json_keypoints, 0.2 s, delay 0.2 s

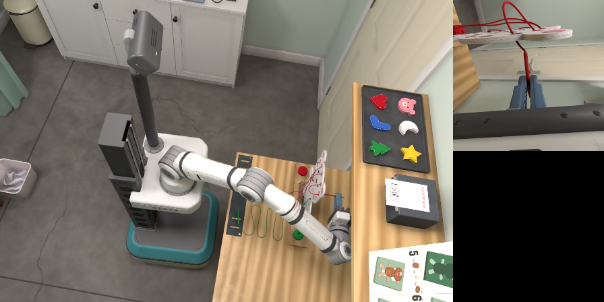R 690 -88 326, 7 98 -18, 1 18 98, 5. Base. Camera 239 -630 1615, 1 47 -89, 99 11 7
{"arm": {"points": [681.8, -205.9, 347.2, 690.1, -90.3, 313.5, 690.3, -85.9, 338.1]}, "base": [0.0, 0.0, 0.000]}

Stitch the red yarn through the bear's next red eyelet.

{"arm": {"points": [658.1, -206.9, 357.8, 664.5, -91.3, 323.8, 664.7, -86.6, 349.8]}}
